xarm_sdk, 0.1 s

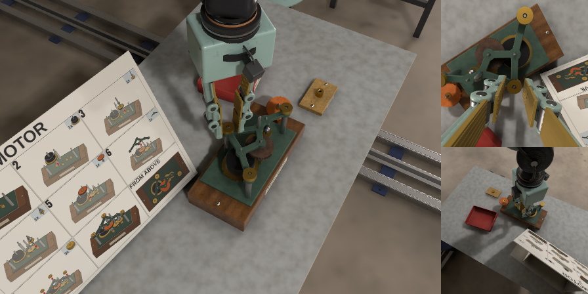R 826 304 143, 0 0 -100, 78 -63 0, 32. Camera 1309 573 834, -50 -30 -81, -51 86 0
arm.set_servo_cartesian([826.1, 304.5, 143.4, 179.8, 0.0, 50.8])
arm.set_gripper_position(154)

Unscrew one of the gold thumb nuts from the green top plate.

arm.set_servo_cartesian([825.8, 304.9, 143.5, 179.8, 0.0, 29.5])
